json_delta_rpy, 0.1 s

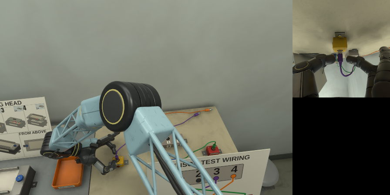R 623 344 907, 11 -77 -62, 99 8 8, 27, tips 0 -27 158, 30 113 166, 0 23 161, -30 117 163. Base. Camera 169 183 1719, 72 1 -69, -3 -100 -4

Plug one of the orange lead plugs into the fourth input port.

{"arm": {"position": {"x": -0.1, "y": 0.7, "z": 4.3}, "rotation": {"roll": 0.7, "pitch": 0.3, "yaw": -0.2}, "grip": 0.16, "index": {"index_x": 0.0, "index_y": 1.6, "index_z": -1.2}, "middle": {"middle_x": 0.0, "middle_y": -0.5, "middle_z": -1.3}, "ring": {"ring_x": 0.0, "ring_y": 1.9, "ring_z": -1.9}}}
